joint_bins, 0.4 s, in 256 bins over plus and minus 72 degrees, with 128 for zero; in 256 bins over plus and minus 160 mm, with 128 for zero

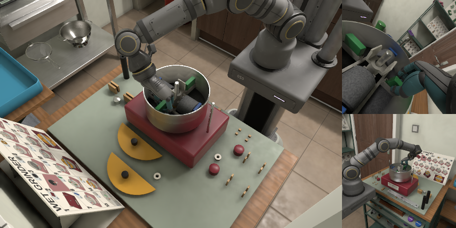R joints 26 48 1 60 32 89 -120, 519 -123 189, 0 -1 -100, 1 100 -1, 11, tips 12 26 104, 21 49 106, 5 49 106. Torso joints 570. Base. Camera 883 211 828, -45 -38 -81, -64 76 0

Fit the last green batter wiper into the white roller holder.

128 128 128 128 128 128 128 59 128 122 128 128 134 128 128 134 128 128 128 128 128
